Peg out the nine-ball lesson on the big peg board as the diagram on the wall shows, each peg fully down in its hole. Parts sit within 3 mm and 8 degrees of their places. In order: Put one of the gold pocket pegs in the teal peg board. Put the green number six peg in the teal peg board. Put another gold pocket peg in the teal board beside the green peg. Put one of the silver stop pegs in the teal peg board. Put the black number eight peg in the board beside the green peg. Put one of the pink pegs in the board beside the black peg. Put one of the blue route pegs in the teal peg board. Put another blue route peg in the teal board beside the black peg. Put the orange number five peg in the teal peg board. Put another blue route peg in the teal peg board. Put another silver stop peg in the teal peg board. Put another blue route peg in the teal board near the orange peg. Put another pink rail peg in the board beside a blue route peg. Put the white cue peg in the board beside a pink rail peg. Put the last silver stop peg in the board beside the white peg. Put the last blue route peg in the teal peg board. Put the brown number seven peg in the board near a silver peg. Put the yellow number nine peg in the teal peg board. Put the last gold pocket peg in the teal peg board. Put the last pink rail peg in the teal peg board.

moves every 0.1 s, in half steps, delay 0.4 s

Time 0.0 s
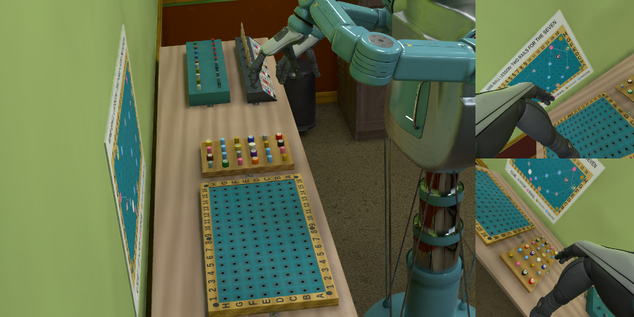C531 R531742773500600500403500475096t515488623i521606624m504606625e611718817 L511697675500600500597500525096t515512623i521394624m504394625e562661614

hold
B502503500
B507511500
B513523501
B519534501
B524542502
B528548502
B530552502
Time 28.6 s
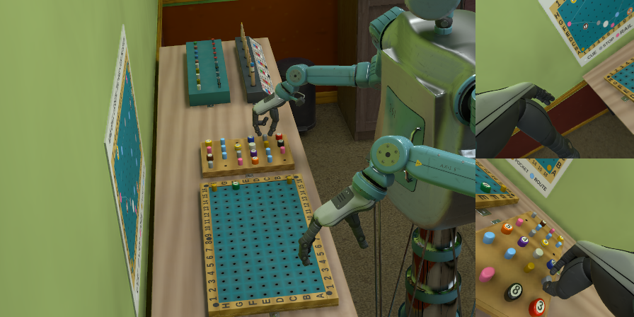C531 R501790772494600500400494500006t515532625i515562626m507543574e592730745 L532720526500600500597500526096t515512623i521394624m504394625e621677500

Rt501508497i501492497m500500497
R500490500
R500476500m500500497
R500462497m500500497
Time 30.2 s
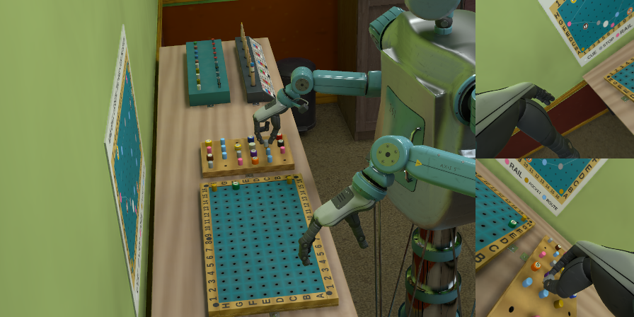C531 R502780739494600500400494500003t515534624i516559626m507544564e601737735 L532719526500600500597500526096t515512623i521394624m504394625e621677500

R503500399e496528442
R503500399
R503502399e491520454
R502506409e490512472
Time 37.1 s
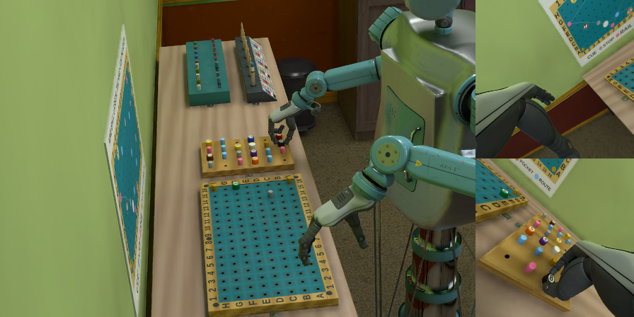C531 R514791762494600501401494508009t515529624i516561625m507544573e608722748 L532720526500600500597500526096t515512623i521394624m504394625e621677500

R475474444
R465486423m500500497
R461494412
R460500408
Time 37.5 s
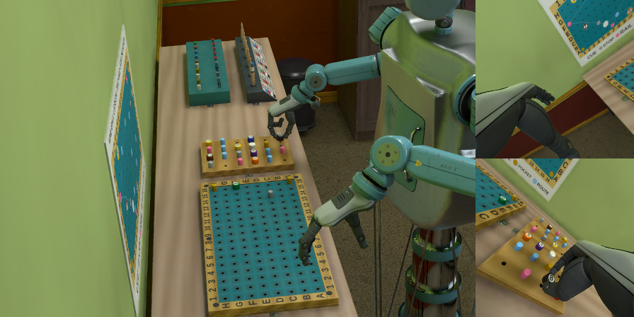C531 R513783760494600501401494508008t515529624i516561625m507544569e609721749 L532719526500600500597500526096t515512623i521394624m504394625e621677500

R460500408m500501497
R460500408
R460500408
R460502408
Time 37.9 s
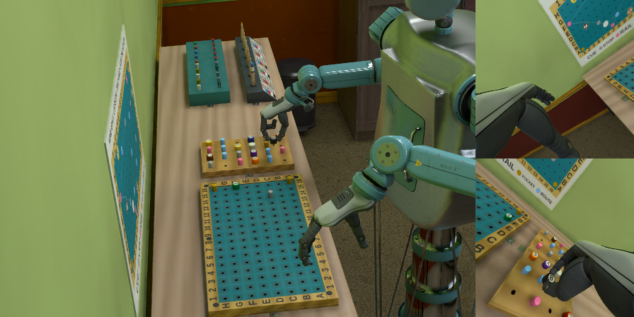C531 R506780744494600501401494508008t515529624i516561625m507544566e604729744 L532720526500600500597500526096t515512623i521394624m504394625e621677500

R459500410
R460500408
R460500408
R460500408
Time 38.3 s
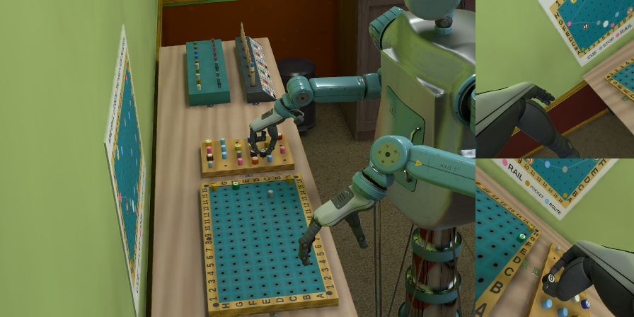C531 R497781724494600501401494508009t515529624i516561625m507545563e594738735 L532719526500600500597500526096t515512623i521394624m504394625e621677500

R460500411
R466506419
R471512432
R480520451
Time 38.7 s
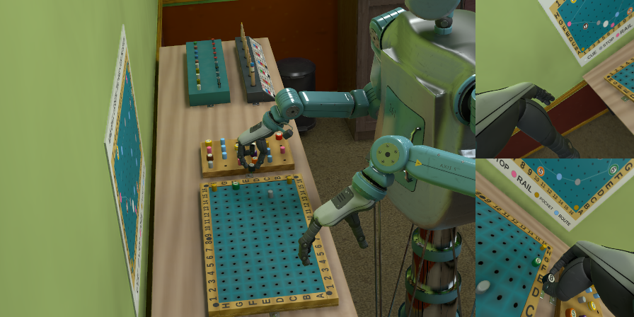C531 R488781705494600501401494508009t515529624i516561625m507545563e582745724 L532719526500600500597500526096t515512623i521394624m504394625e621677500

R486524471
R494522486
R498518493
R500512497
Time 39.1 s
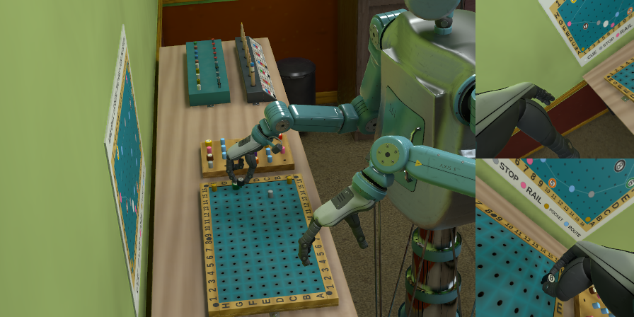C531 R481782689494600501401494508009t515529624i516561625m507545563e575748713 L532720526500600500597500526096t515512623i521394624m504394625e621677500

hold
hold
hold
R500500503
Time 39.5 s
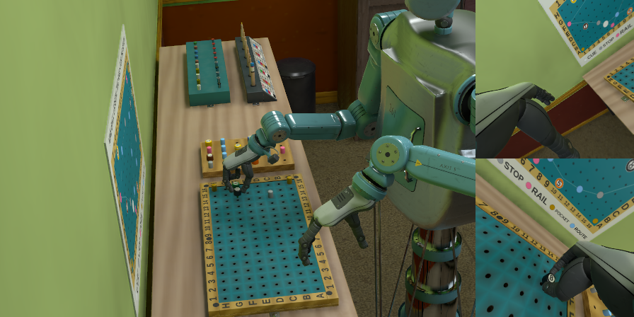C531 R480787686494600501401494508009t515529624i516561625m507545563e574749711 L532720526500600500597500526096t515512623i521394624m504394625e621677500

R500504503
R499506501
R499508501
R500506500
R500506500
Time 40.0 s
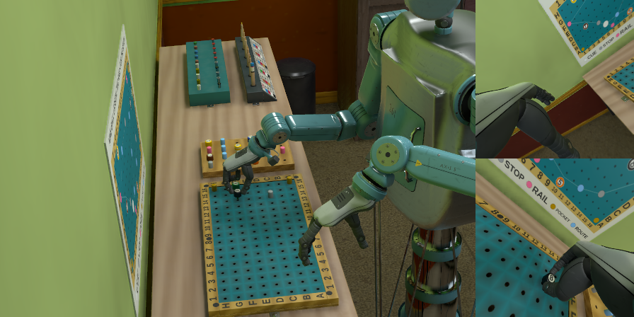C531 R480787686494600501401494508009t515529624i516561625m507545563e574749711 L532720526500600500597500526096t515512623i521394624m504394625e621677500

R500508500
R500510500
R500510500
R500506500
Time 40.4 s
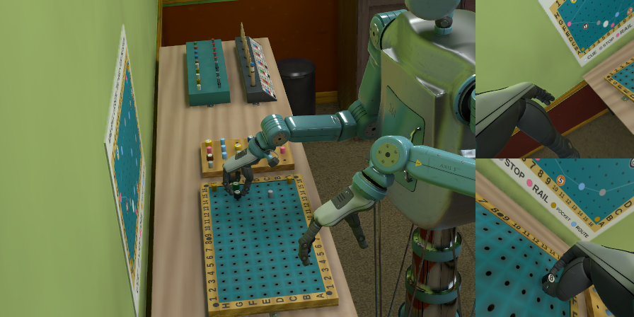C531 R480789686494600501401494508009t515529624i516561625m507545563e575749711 L532720526500600500597500526096t515512623i521394624m504394625e621677500

hold
hold
R500504500t501505499i500496499
R500506500t500501500i500499500
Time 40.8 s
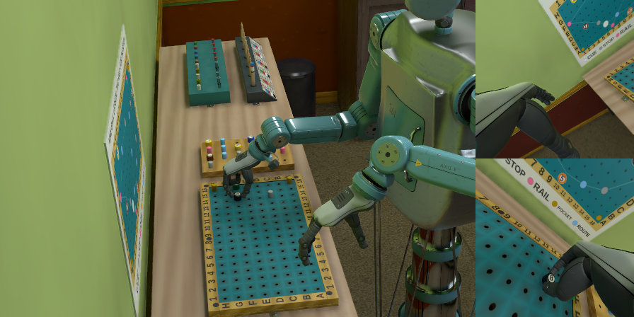C531 R480790686494600501401494508009t515529624i516561625m507545563e575749711 L532720526500600500597500526096t515512623i521394624m504394625e621677500

Rt500499500i500501500
R500500500t500499500i500501500
R500492500t500498500i500502500
R500480500t500497500i500502500
R497468506t500497500i500503500
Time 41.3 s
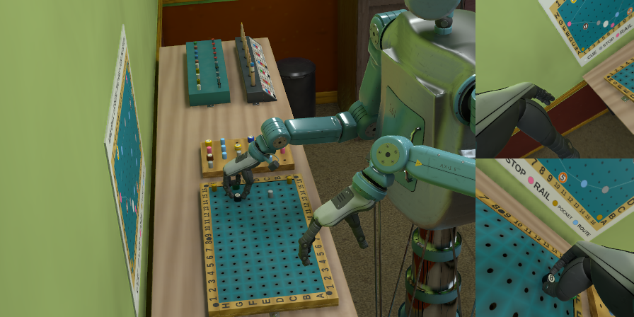C531 R480791686494600501401494508010t516529624i515562625m507545563e575749711 L532720526500600500597500526096t515512623i521394624m504394625e621677500

R495462514500502500500i500504500m500498503
R489468536i500504500m500498507
R479478557500504500500m500498507
R472488580500504500500m499500506
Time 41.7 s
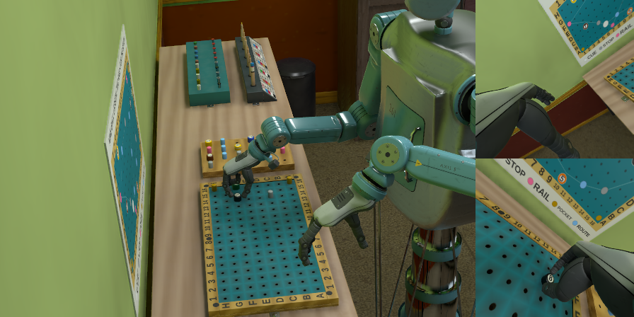C531 R480788686494600501401494508014t515526624i516564625m507545563e574749712 L532720526500600500597500526096t515512623i521394624m504394625e621677500

R468496593500504500500m499501504
R468500599500504500500m500500502
R467502597m500501502
R467502597500504500500
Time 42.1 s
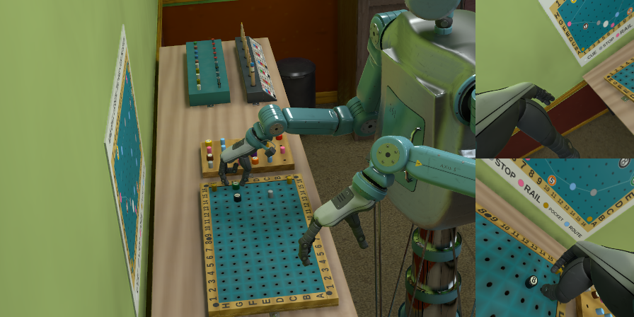C531 R477783695494600501401494510016t515525624i516569625m507543570e572746717 L532720526500600500597500526096t515512623i521394624m504394625e621677500

R465500599500504500500
R468500599500504500500m500500501
R468500599
R467502597500504500500
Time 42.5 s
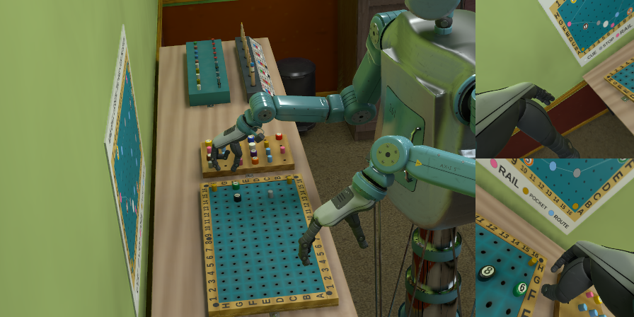C531 R470783716494600501401494513017t515525624i516569625m506543573e568741727 L532720526500600500597500526096t515512623i521394624m504394625e621677500

R465502596
R471506587501504501500
R476508573
R485512549
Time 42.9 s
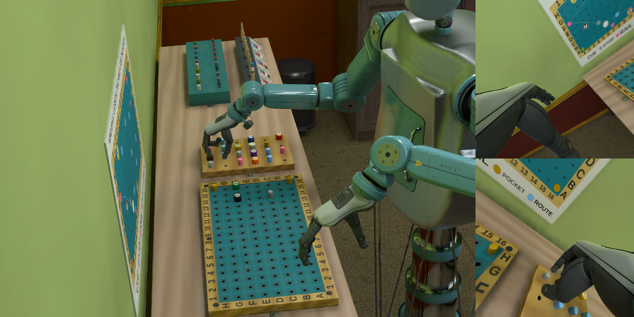C531 R463783737494600501401494515017t515525624i516569625m506543574e561735734 L532720526500600500597500526096t515512623i521394624m504394625e621677500

R490514529
R496512513
hold
hold
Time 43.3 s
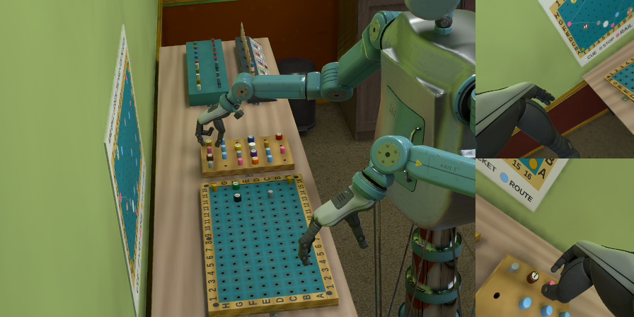C531 R457784754494600501402494517017t515525624i516569625m506543574e554729736 L532720526500600500597500526096t515512623i521394624m504394625e621677500

hold
R500514497t500504500i500495500
R499526499
R499526499i500495500
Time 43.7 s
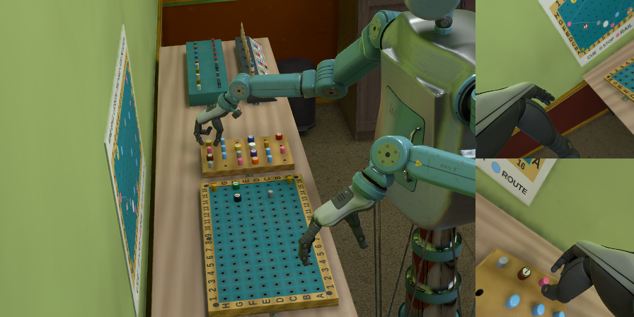C531 R457786757494600501402494517017t515525624i516569625m506543574e552728736 L532720526500600500597500526096t515512623i521394624m504394625e621677500

R500518500t500503500i500495500
Rt500503500i500495500
Rt500503500i500495500
Rt499503500i500495500
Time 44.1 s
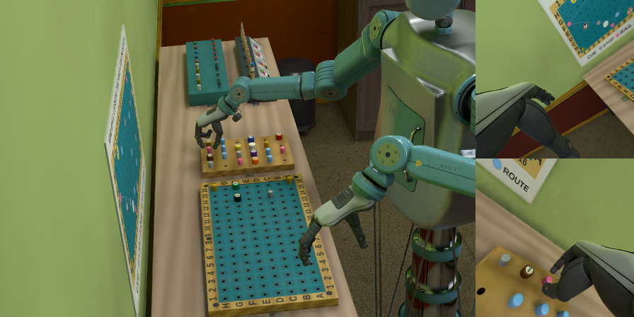C531 R457790756494600501402494517011t515528624i516565625m506543574e551729734 L532720526500600500597500526096t515512623i521394624m504394625e621677500

R500498500t499503500i500495500
R500488500t500501501i500499500
R500474500t501503499i501496498m500500499
R501462496t501507498i501492497m500500497
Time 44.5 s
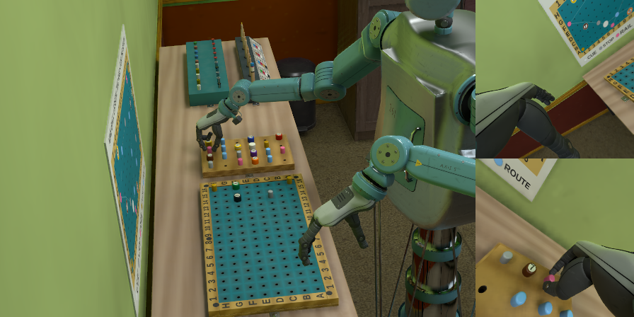C531 R457791756494600501402494517005t515531624i516559626m506543574e551729734 L532720526500600500597500526096t515512623i521394624m504394625e621677500

R502458489
R504464463t501508498m500500497
R506474438m500500497
R510486416m500500497
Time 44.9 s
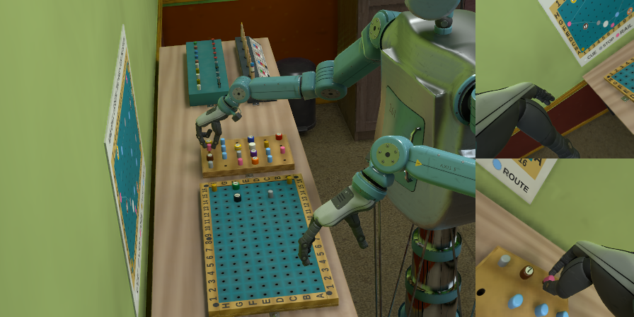C531 R457786756494600501402494517004t515531624i516557625m506544573e553729736 L532720526500600500597500526096t515512623i521394624m504394625e621677500

R511496406m500500497
R511500401
R511500401m500500497
R511500401
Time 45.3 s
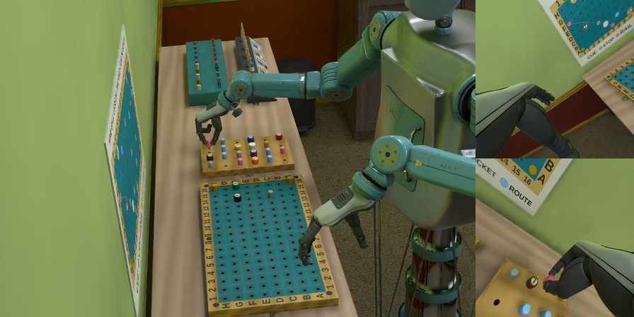C531 R458780745494600502402494517004t515532624i516557625m506544570e557732735 L532720526500600500597500526096t515512623i521394624m504394625e621677500

R511502401
R511502401m500500497
R511500401
R511500401
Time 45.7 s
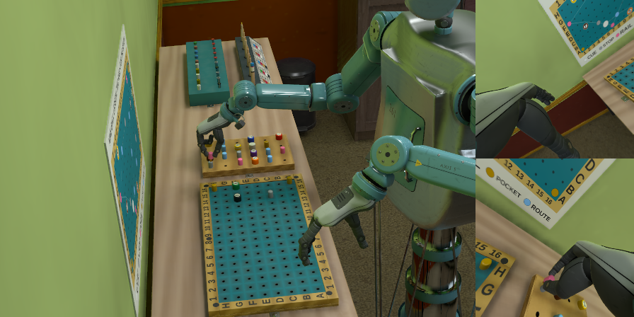C531 R460780724494600502402494517004t515532624i516557625m506544566e559738727 L532720526500600500597500526096t515512623i521394624m504394625e621677500

R509502402
R511506412
R509512426
R505518447
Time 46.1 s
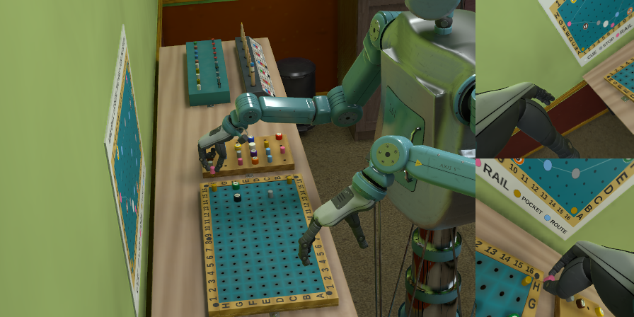C531 R462780703494600501402494517004t515532624i516557625m507544564e559743716 L532720526500600500597500526096t515512623i521394624m504394625e621677500

R503524467
R502524483
R501520493
R501512499
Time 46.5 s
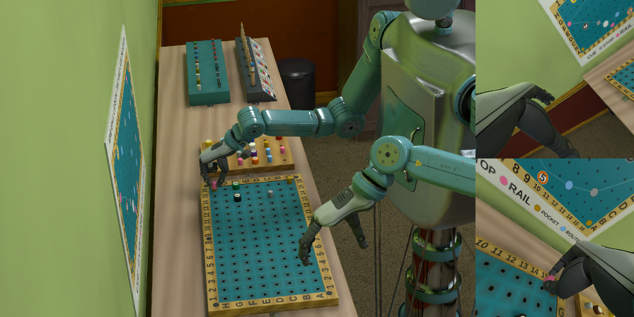C531 R464783687494600501402494517004t515532624i516557625m507544564e559746707 L532720526500600500597500526096t515512623i521394624m504394625e621677500

hold
hold
hold
hold
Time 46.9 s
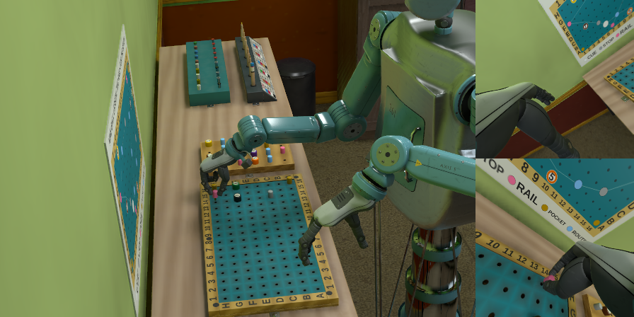C531 R464787685494600501402494517004t515532624i516557625m507544564e559746705 L532720526500600500597500526096t515512623i521394624m504394625e621677500

hold
R500504500
R499506501
R500508500
R499506499
R500508500
R500508500
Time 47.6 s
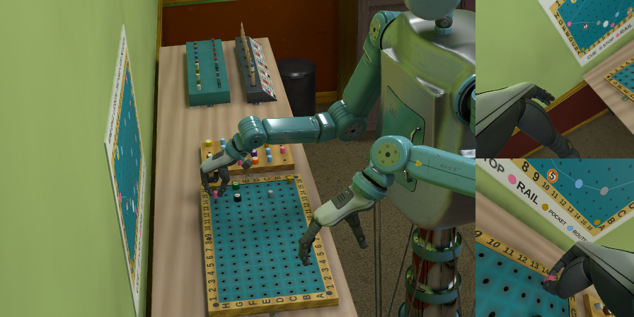C531 R464787685494600501402494517004t515532624i516557625m507544564e559746705 L532720526500600500597500526096t515512623i521394624m504394625e621677500

R500510500
R500510500
R500508500
hold
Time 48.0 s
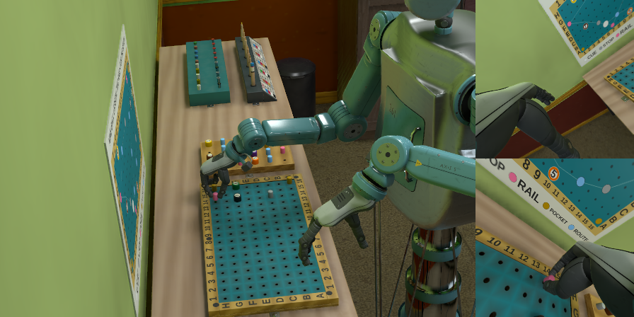C531 R464789685494600501402494517004t515532624i516557625m507544564e560746705 L532720526500600500597500526096t515512623i521394624m504394625e621677500

hold
Ri501494498m500501500
R500502500t501504499i501497499
R500504500t500499500i500501500m500499500
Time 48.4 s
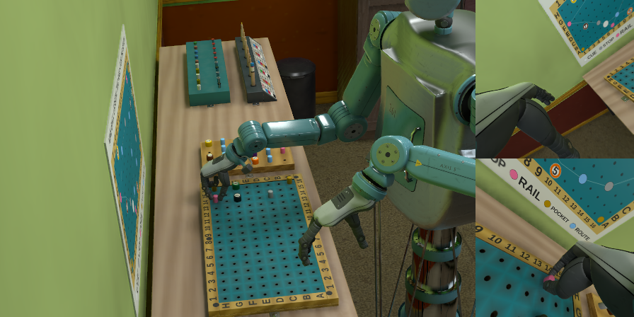C531 R464790685494600501402494517004t515532624i516557625m507544564e560746705 L532720526500600500597500526096t515512623i521394624m504394625e621677500

Rm500499500
R500500500t500498500i500501500
R500490500t500498500i499502500
R501480501t500496500i499503500
R503470506t500495500i499507500m500500502
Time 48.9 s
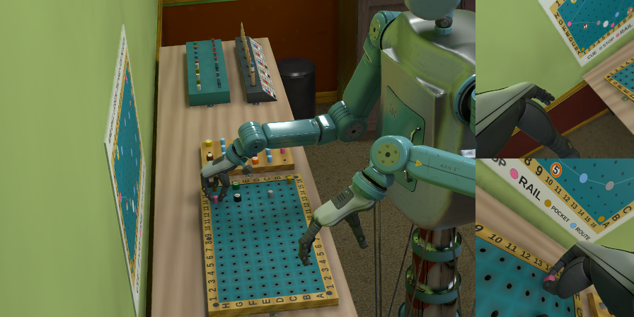C531 R464791685494600501402494517005t515531624i516558626m507544564e560747705 L532720526500600500597500526096t515512623i521394624m504394625e621677500

R508464512500498500500t500498500m500499507
R518468533i500505500m500500505
R530478553500498500500m500500503
R544490573500496500500m500500502e544494568
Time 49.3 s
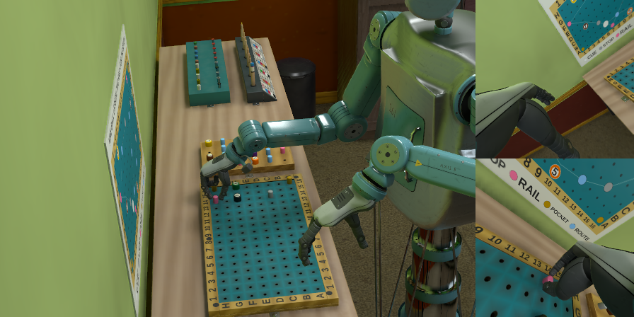C531 R464788685494600501402494517009t515528624i515561626m507544564e560746705 L532720526500600500597500526096t515512623i521394624m504394625e621677500

R551496586
R554500591499496499500m500500502
R554502591499496499500m500500502
R556502593500496500500m500500502
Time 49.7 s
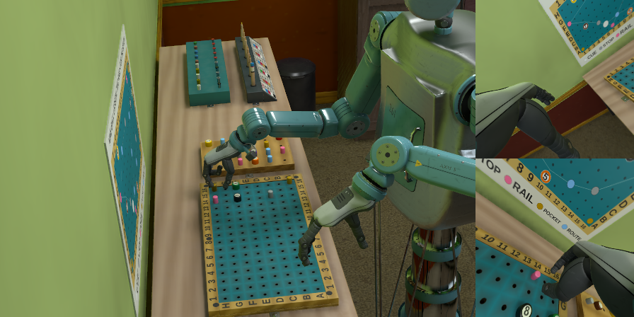C531 R469782693494600501401494516014t515527624i515567626m507543569e566746715 L532720526500600500597500526096t515512623i521394624m504394625e621677500

R556502593m500500502
R556502590501496499500m499500502
R554502591m499501502
R554502591500496500500
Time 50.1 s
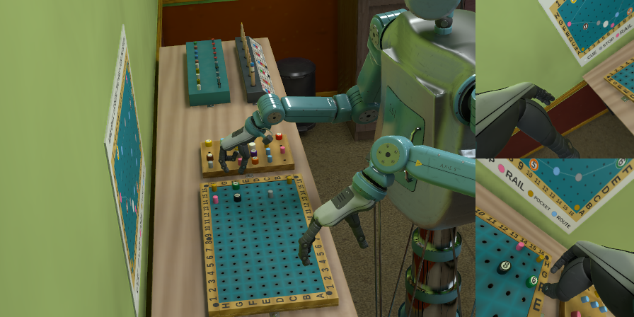C531 R481782712494600500401494513013t515527624i515567626m507543572e580742730 L532720526500600500597500526096t515512623i521394624m504394625e621677500

R556504590
R548506580500498500500
R539510567
R526514546
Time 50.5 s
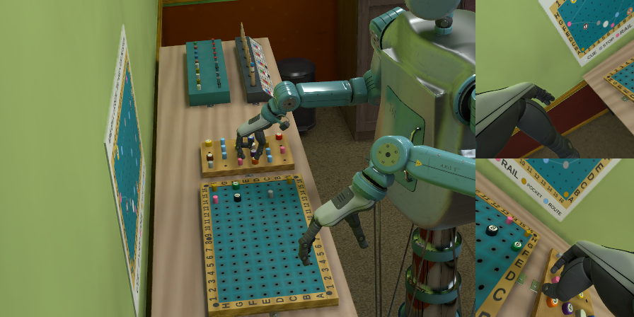C531 R492783731494600501401494510014t515527624i515567626m506543574e593733742 L532720526500600500597500526096t515512623i521394624m504394625e621677500

R517516526
R508510512
hold
hold
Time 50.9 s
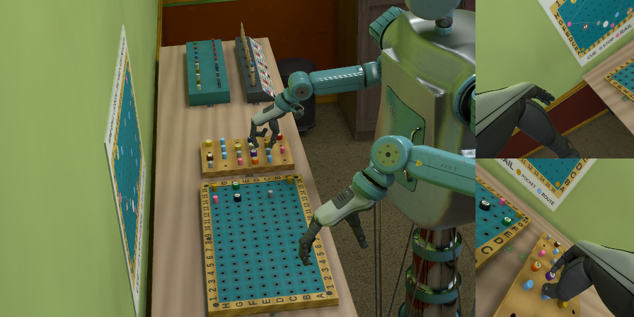C531 R502784747494600500401494509014t515527624i515567626m506544574e601726747 L532720526500600500597500526096t515512623i521394624m504394625e621677500

hold
R500514500t500505500i500495500
R500526500
R500526500t500505500i500494500
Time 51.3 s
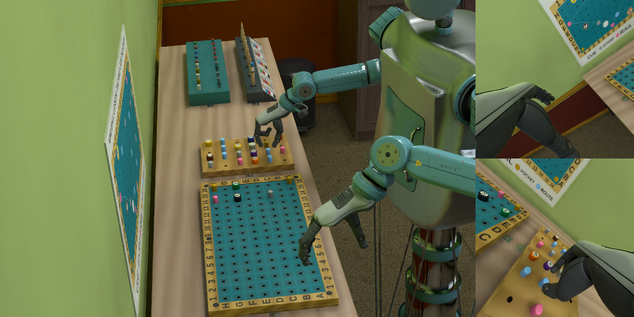C531 R504786749494600500401494509014t515527624i515567626m506544574e601726747 L532720526500600500597500526096t515512623i521394624m504394625e621677500

R500518500t500504500i500494500
Rt500504500i500494500
Rt500504500i501494500
R501502499t500502499i501496498
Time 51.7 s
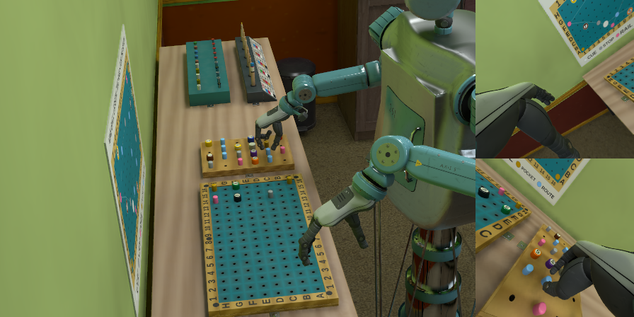C531 R503790749494600500401494509007t515531624i516563626m506544574e601727747 L532720526500600500597500526096t515512623i521394624m504394625e621677500

R501500499t500506498i501493497m500500497
R500490500t501507497i501493497
R500476500t501509498i501493498m500500497
R500462494m500500497
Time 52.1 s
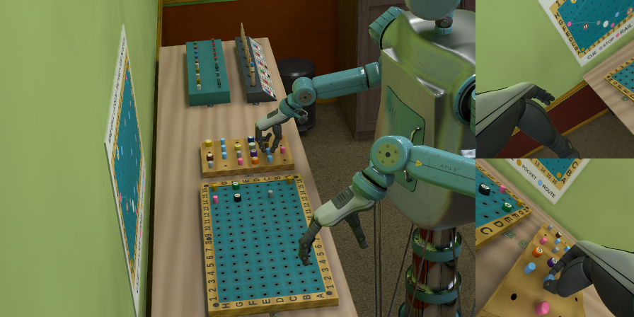C531 R503791749494600500401494509004t515533625i516559626m506544574e601727746 L532720526500600500597500526096t515512623i521394624m504394625e621677500

R501456487t501508498m500500497
R506462464
R508474439i501492498m500500497
R511486415
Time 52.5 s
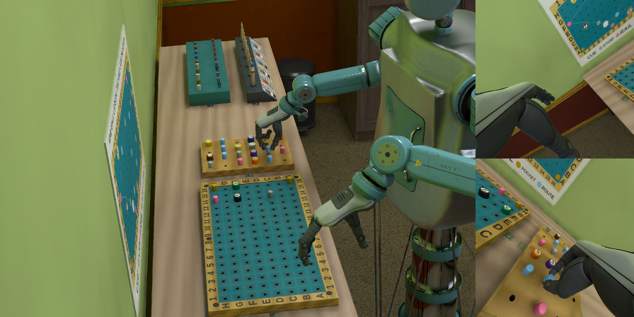C531 R504786749494600500401494509003t515533624i516559625m506544571e602726747 L532720526500600500597500526096t515512623i521394624m504394625e621677500

R512494399m500500497
R513500392
R513502392m500500497
R515500393
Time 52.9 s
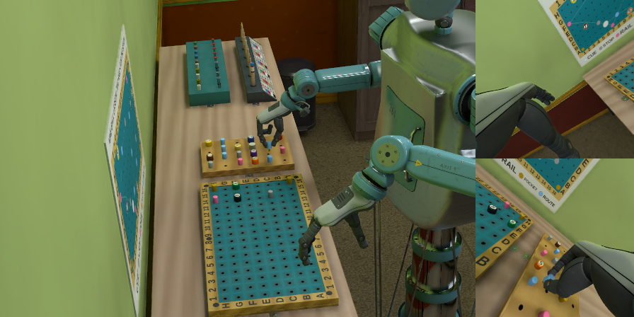C531 R505780737494600501401494509003t515533624i516559626m506544568e604729744 L532720526500600500597500526096t515512623i521394624m504394625e621677500

R515500393
R514500391
R514502391
R515502393
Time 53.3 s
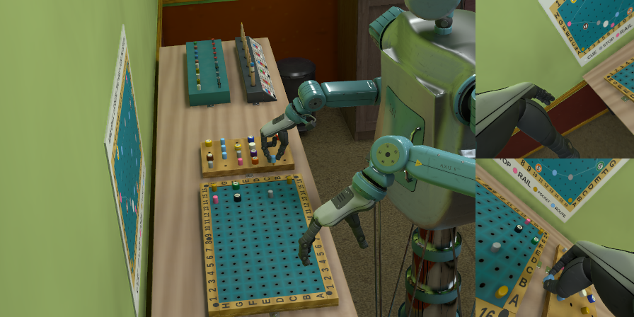C531 R508780714494600501401494509003t515533624i516558626m506544565e605738732 L532720526500600500597500526096t515512623i521394624m504394625e621677500

R513502395e487524447
R512506408e480516468
R509512426e480510484
R507518449499498499500e483504495
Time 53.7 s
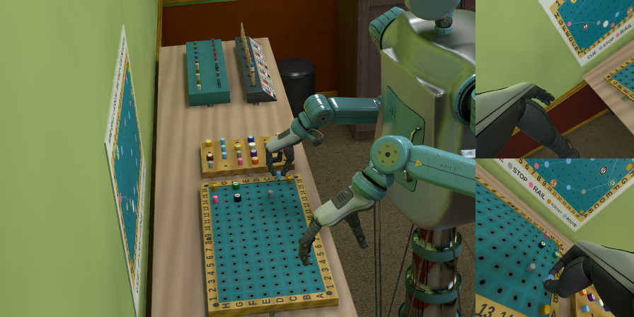C531 R511781692494600501401494509003t515533624i516558626m506544564e605746717 L532720526500600500597500526096t515512623i521394624m504394625e621677500

R506524467e490502499
R502524483e499500499
R501520493500500500500
hold
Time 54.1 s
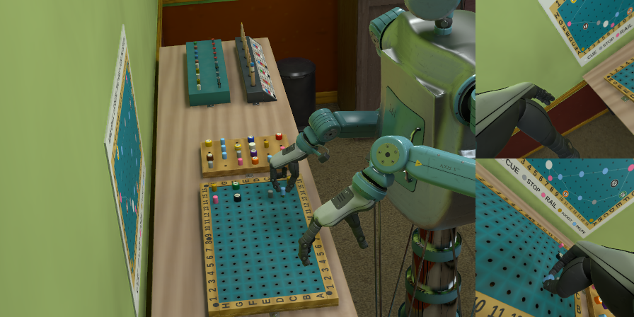C531 R513783675494600501401494509003t515533624i516558626m506544564e601748712 L532719526500600500597500526096t515512623i521394624m504394625e621677500

R501504501
R500502500
hold
hold
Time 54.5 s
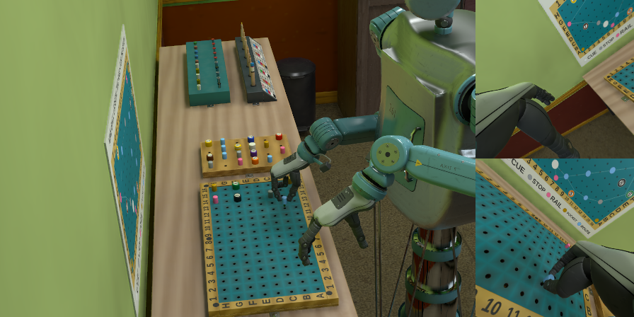C531 R513787673494600501401494509003t515533624i516558626m506544564e601748712 L532720526500600500597500526096t515512623i521394624m504394625e621676500

hold
R499504501
R499506501
R499508501
R500508500
